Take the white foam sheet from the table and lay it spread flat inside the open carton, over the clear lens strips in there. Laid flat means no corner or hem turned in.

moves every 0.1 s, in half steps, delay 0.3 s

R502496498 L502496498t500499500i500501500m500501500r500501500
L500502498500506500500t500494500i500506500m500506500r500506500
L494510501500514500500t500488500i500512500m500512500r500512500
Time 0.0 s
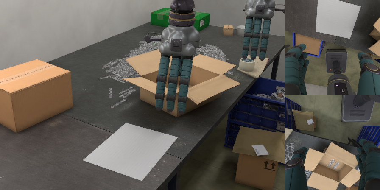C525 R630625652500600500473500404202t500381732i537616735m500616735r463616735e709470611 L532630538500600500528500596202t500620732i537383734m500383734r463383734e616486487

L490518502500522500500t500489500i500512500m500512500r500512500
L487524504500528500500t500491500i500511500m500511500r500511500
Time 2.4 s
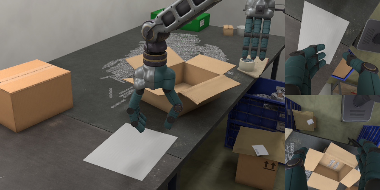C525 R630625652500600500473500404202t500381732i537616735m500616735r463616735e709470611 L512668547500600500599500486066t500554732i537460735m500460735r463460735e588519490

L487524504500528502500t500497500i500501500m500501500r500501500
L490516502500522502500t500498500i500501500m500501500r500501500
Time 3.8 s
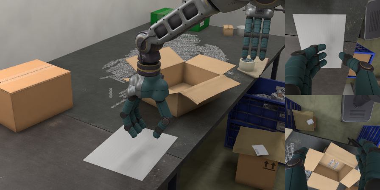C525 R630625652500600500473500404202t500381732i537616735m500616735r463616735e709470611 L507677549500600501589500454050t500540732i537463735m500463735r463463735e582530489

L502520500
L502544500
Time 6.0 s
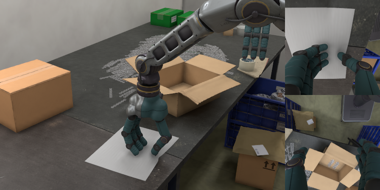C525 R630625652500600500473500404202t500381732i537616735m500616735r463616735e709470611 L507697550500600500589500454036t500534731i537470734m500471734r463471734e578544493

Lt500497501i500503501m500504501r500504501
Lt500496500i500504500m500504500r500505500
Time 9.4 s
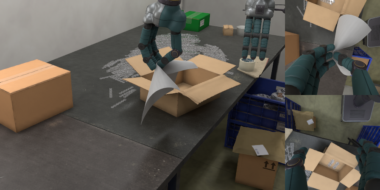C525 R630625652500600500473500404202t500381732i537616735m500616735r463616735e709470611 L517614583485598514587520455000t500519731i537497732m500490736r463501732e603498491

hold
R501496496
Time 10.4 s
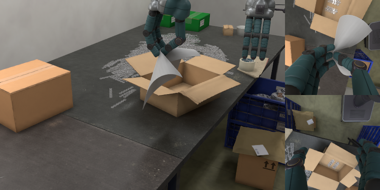C525 R630625652500600500473500404202t500381732i537616735m500616735r463616735e709470611 L520609594484597517587522455000t500519731i537497732m500490736r463501732e605498495

L535496601507500507500
L532498600507500507500
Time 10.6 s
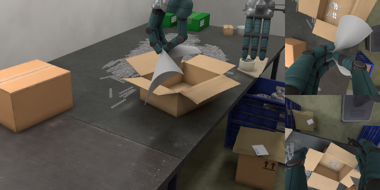C525 R630625652500600500473500404202t500381732i537616735m500616735r463616735e709470611 L524609607482597519586525456000t500519731i537497732m500490736r463501732e606500503

L532496600507500507500
L532496600507502507500
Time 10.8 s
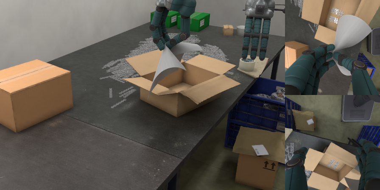C525 R630625652500600500473500404202t500381732i537616735m500616735r463616735e709470611 L527609615481596520586526456000t500519731i537497732m500490736r463501732e607501507

L534496600510502508500
L534496600510500508500
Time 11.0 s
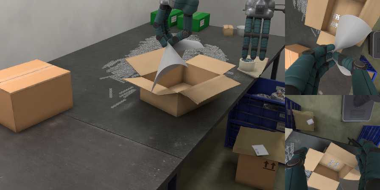C525 R630625652500600500473500404202t500381732i537616735m500616735r463616735e709470611 L531609629479595522586529457000t500519731i537497732m500490736r463501732e610505518

L533494602510500508500
L533496602508500509500
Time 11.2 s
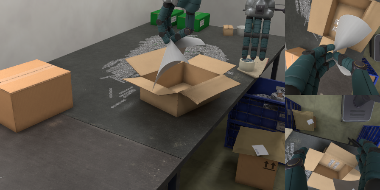C525 R630625652500600500473500404202t500381732i537616735m500616735r463616735e709470611 L533609638477595523585531457000t500518731i537497732m500490736r463501732e611507521

L532502600508500509500
L530512596508502509500
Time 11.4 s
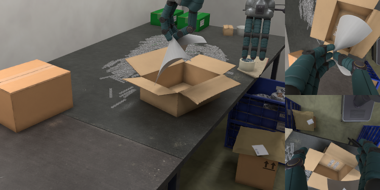C525 R630625652500600500473500404202t500381732i537616735m500616735r463616735e709470611 L538609652475593526584534458000t500518731i537497732m500490736r463501732e615512533

L523530581506502509500
L516550564506502509500
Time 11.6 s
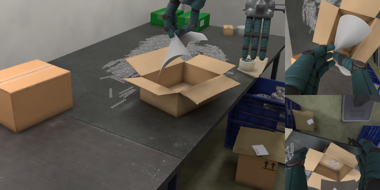C525 R630625652500600500473500404202t500381732i537616735m500616735r463616735e709470611 L540610661473593527584536459000t500518731i537497732m500490736r463501732e617515537

L508566545504502509500
L498572525502504510500
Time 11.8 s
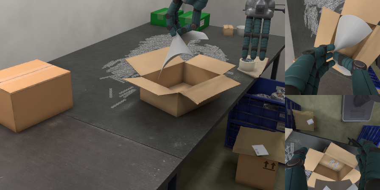C525 R630625652500600500473500404202t500381732i537616735m500616735r463616735e709470611 L543613673471592528582539459000t500518731i537497732m500490736r463501732e621526549

L493574518502508512500
L487570519504512511500
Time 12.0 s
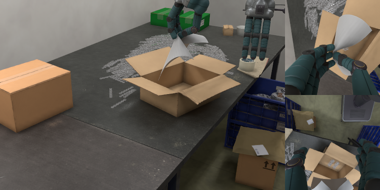C525 R630625652500600500473500404202t500381732i537616735m500616735r463616735e709470611 L544618678470591529582540459000t500518731i537497732m500490736r463501732e622529552

L484566521506516511500
L478560522506520513500e478544504
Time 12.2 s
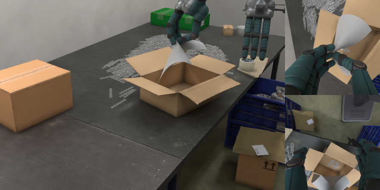C525 R630625652500600500473500404202t500381732i537616735m500616735r463616735e709470611 L544627680467590529580543457000t500518731i537497732m500490736r463501732e623534555

L476556523506522513500e476548500
L474554525508522513500
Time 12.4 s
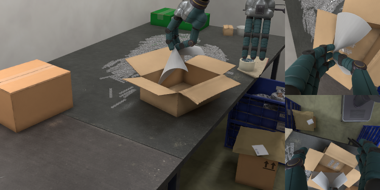C525 R630625652500600500473500404202t500381732i537616735m500616735r463616735e709470611 L543635683465589531576546454000t500518731i537497732m500490736r463501732e623538557

L482556515504522511500
L496562503499520506500
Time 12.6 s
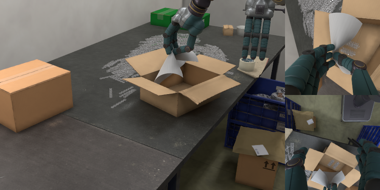C525 R630625652500600500473500404202t500381732i537616735m500616735r463616735e709470611 L540642687464586535570550449000t500518731i537497732m500490736r463501732e621542557

L514556485494514499500
L530544466486506490500
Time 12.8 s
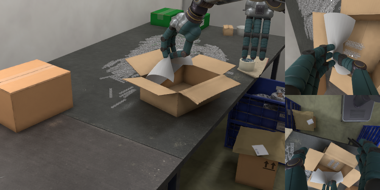C525 R630625652500600500473500404202t500381732i537616735m500616735r463616735e709470611 L537648690464584539563553444000t500518731i537496732m500490736r463501732e619547557

L537536459483502487500
L537542459485500486500
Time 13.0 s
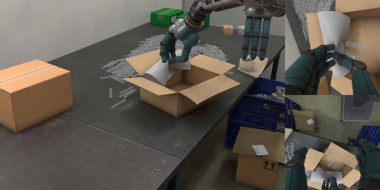C525 R630625652500600500473500404202t500381732i537616735m500616735r463616735e709470611 L538655690465585540559553439000t500518731i537496732m500490736r463501732e617551558

L532550464488500488500
L525552469490500490500
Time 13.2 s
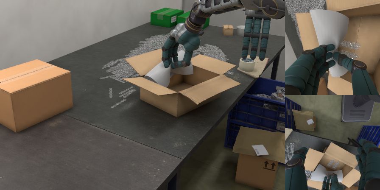C525 R630625652500600500473500404202t500381732i537616735m500616735r463616735e709470611 L541660686469588536560547435000t500518731i537496732m500490736r463501732e617553558

L522554474492500489500
L518552478494500491500
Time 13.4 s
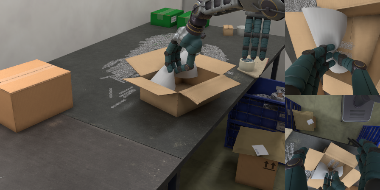C525 R630625652500600500473500404202t500381732i537616735m500616735r463616735e709470611 L545665682473591531562541433000t500518731i537496732m500490736r463501732e616555558

L516552479495500493500
L515550481
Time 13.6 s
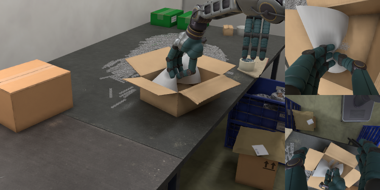C525 R630625652500600500473500404202t500381732i537616735m500616735r463616735e709470611 L548672679477593528563536431000t500518731i537496732m500490736r463501732e616557558

L513548483497500496500
L512542486497502496500
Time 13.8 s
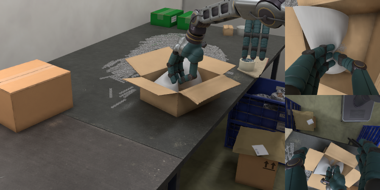C525 R630625652500600500473500404202t500381732i537616735m500616735r463616735e709470611 L550678677480594526564533431000t500518731i537496732m500490736r463501732e615561558

L508528488499502496500
hold
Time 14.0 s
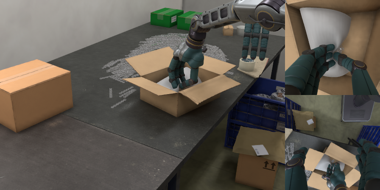C525 R630625652500600500473500404202t500381732i537616735m500616735r463616735e709470611 L551684676481595525565531430000t500518731i537496732m500490736r463501732e615564558

hold
hold
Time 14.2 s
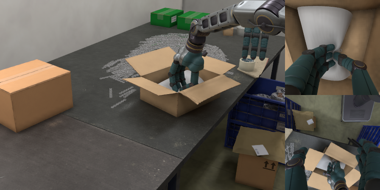C525 R630625652500600500473500404202t500381732i537616735m500616735r463616735e709470611 L552690674483596524565529429000t500518731i537496732m500490736r463501732e614568559

hold
hold
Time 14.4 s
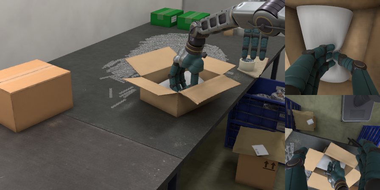C525 R630625652500600500473500404202t500381732i537616735m500616735r463616735e709470611 L552690674483595525565529430000t500518731i537496732m500490736r463501732e614568558

hold
Lt500496497i500494501m500504497r500493501
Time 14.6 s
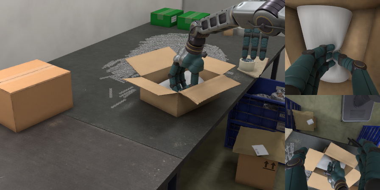C525 R630625652500600500473500404202t500381732i537616735m500616735r463616735e709470611 L552690674483596525565529430000t500518731i537496732m500490736r463501732e614568558

L501492496t500509500i500480503m500488499r500482502
Lt500520501i500471502m500479498r500475501
L502492498t500522502i500479501m500483499r500470502
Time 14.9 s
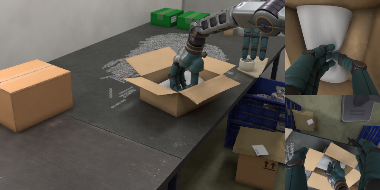C525 R630625652500600500473500404202t500381732i537616735m500616735r463616735e709470611 L552690674484596525565529430000t500518731i537496732m500490736r463501732e614568558

L504488497i500483500m500482500r500480501
L504468497r500486501
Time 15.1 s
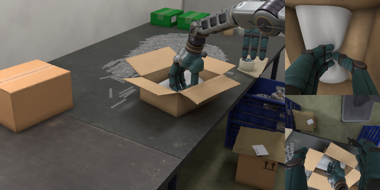C525 R630625652500600500473500404202t500381732i537616735m500616735r463616735e709470611 L552689674483595525565529430009t500521730i537484734m500485734r463490733e614568558

L502444498
L504418497
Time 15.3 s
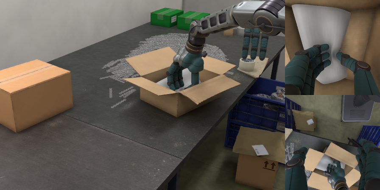C525 R630625652500600500473500404202t500381732i537616735m500616735r463616735e709470611 L552689674483596525565529430032t500533731i537471734m500473734r463477734e614568558

L503400495
L503390493
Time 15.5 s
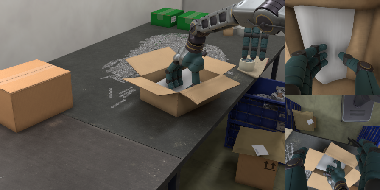C525 R630625652500600500473500404202t500381732i537616735m500616735r463616735e709470611 L552687675483595525565530430047t500540732i537464734m500465734r463466734e614566558

L502390489
L503394481495498497500e502468487
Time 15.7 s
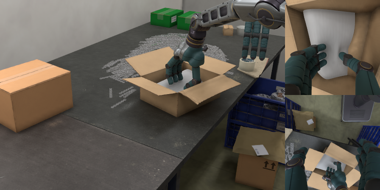C525 R630625652500600500473500404202t500381732i537616735m500616735r463616735e709470611 L552679675483595525564530430050t500541732i537463734m500463734r463463735e614560557

L503394469493498495500
L503400459491500494500
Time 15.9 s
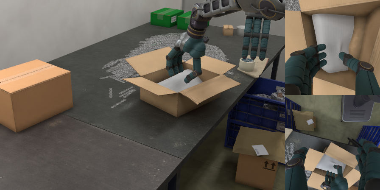C525 R630625652500600500473500404202t500381732i537616735m500616735r463616735e709470611 L552667675483595525564530430050t500541732i537462734m500462734r463463735e614552555

L504410455490500492500
L505430459490500492500
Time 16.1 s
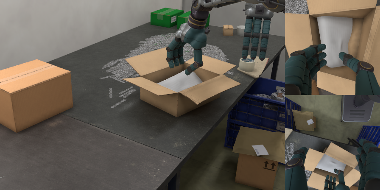C525 R630625652500600500473500404202t500381732i537616735m500616735r463616735e709470611 L552653672483596524565529430050t500541732i537462734m500462734r463463735e614542552

L502450467491500494500
L503474481
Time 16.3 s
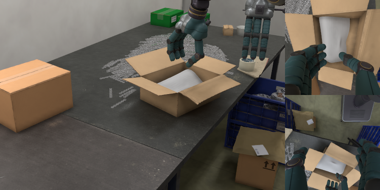C525 R630625652500600500473500404202t500381732i537616735m500616735r463616735e709470611 L553643668485596522565526429050t500541732i537462734m500462734r463463735e614537549

L503492491
hold
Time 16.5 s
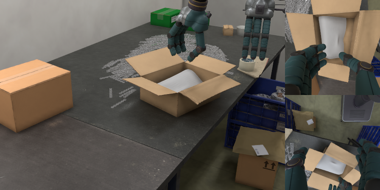C525 R630625652500600500473500404202t500381732i537616735m500616735r463616735e709470611 L553637665487597520566523428050t500541732i537462734m500462734r463463735e614535548

hold
hold
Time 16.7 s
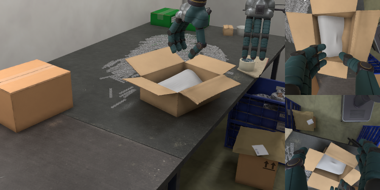C525 R630625652500600500473500404202t500381732i537616735m500616735r463616735e709470611 L553634663488598518566521428050t500541732i537462734m500462734r463463735e614535548

hold
L503494495
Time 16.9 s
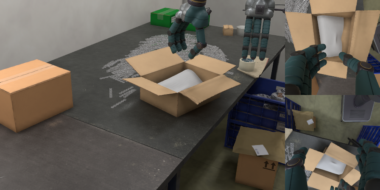C525 R630625652500600500473500404202t500381732i537616735m500616735r463616735e709470611 L553635663489598517566520428050t500541732i537462734m500462734r463463735e614536549

hold
hold
L501496496
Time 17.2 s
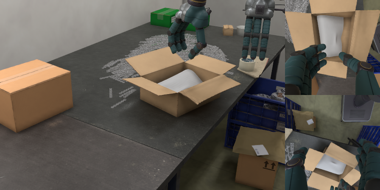C525 R630625652500600500473500404202t500381732i537616735m500616735r463616735e709470611 L553635663488598517566520428050t500541732i537462734m500462734r463463735e614536549

hold
hold
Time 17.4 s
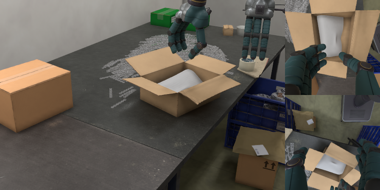C525 R630625652500600500473500404202t500381732i537616735m500616735r463616735e709470611 L553634663488598517566520428050t500541732i537462734m500462734r463463735e614535549

hold
hold
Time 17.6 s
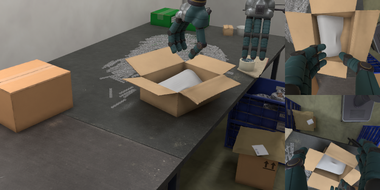C525 R630625652500600500473500404202t500381732i537616735m500616735r463616735e709470611 L553635663488598517566520428050t500541732i537462734m500462734r463463735e614536549

hold
hold
L502512512506500501500t500504500i500495500m500495500r500495500
